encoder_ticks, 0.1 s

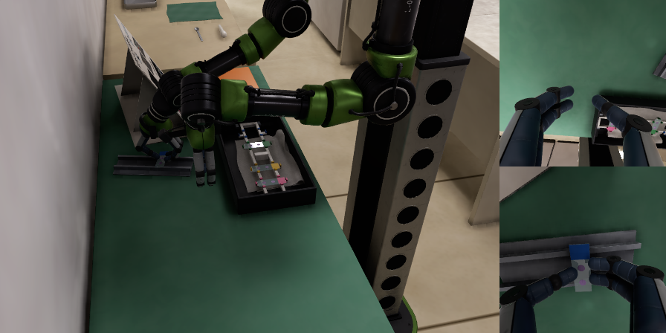R joints -7 3 66 -24 -36 -141, 496 -192 24, -5 1 -100, -96 28 5, 13, tips 0 -15 128, 12 15 130, -12 15 130. L joints -4 -6 105 40 -96 98, 420 128 200, 0 0 -100, -3 -100 0, 26, tips 0 22 145, 12 -21 146, -12 -21 147. Torso joints 801. Base. Camera 523 984 864, -19 -78 -60, -97 24 0
1965,2077,2804,1773,1633,441,13,0,-15,128,12,15,130,-12,15,130,2004,1979,3247,2503,956,3158,26,0,22,145,12,-21,146,-12,-21,147,801,0,0,2048

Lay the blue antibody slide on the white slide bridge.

1965,2060,2868,1797,1590,411,10,0,-13,128,12,14,129,-12,14,130,2004,1979,3247,2503,956,3158,26,0,22,145,12,-21,146,-12,-21,147,801,0,0,2048
